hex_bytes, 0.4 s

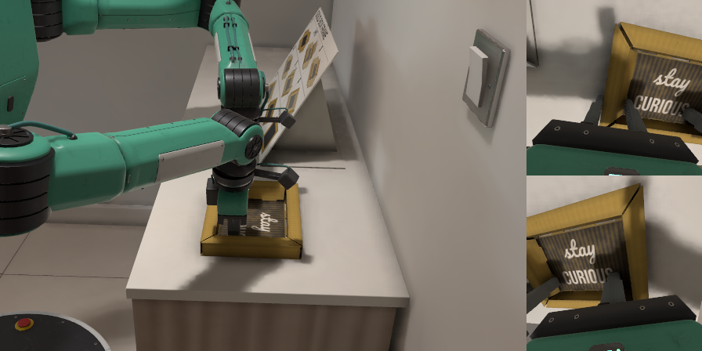R -32 574 857, 0 98 20, -1 20 -98, 0. L -28 568 1009, 0 100 -1, -1 -1 -100, 40. Base. Camera 1389, 2 47 88, 100 -3 0

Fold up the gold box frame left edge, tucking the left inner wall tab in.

800800800800800800FFF7FF7F68068027F6802C38800800800
